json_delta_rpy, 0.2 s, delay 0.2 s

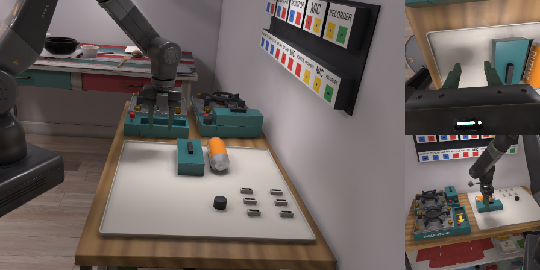R 416 -269 96, 1 1 -100, 51 -86 -1, 46. Base. Camera -517 -817 532, 85 37 -39, 43 -90 10

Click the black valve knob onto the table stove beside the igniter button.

{"arm": {"position": {"x": -29.7, "y": -49.3, "z": -3.1}, "rotation": {"roll": -0.1, "pitch": 0.0, "yaw": 0.4}}}
